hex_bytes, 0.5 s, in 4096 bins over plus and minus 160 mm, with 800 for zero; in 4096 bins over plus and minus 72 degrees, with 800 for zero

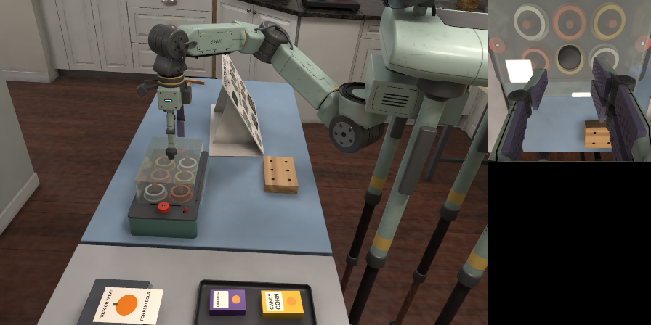R -157 501 862, 0 100 0, 3 0 100, 49. Base. Camera 710, 3 55 83, 100 -5 0

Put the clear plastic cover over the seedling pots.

54B83C59B80080680269F800800800
